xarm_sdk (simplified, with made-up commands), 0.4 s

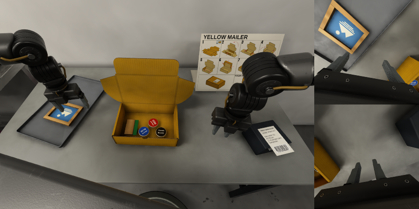R 438 -154 108, 0 0 -100, -1 -100 0, 35. L 409 472 102, 0 0 -100, 41 -91 0, 98. Base. Head 14 52. Camera 123 19 614, 60 15 -78, 25 -97 0
right.set_servo_cartesian([438.4, -153.6, 108.0, 179.8, 0.2, -0.3])
right.set_gripper_position(267)
left.set_servo_cartesian([408.9, 472.0, 102.4, 179.9, 0.2, 24.2])
left.set_gripper_position(756)
base.move(0.0, 0.0, 0.0)
head.move(14.4, 51.6)

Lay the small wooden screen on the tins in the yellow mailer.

right.set_servo_cartesian([438.7, -154.0, 107.8, 179.8, 0.2, -0.4])
left.set_servo_cartesian([444.7, 538.3, 88.2, 180.0, 0.1, 62.1])
base.move(0.1, 0.0, 0.0)
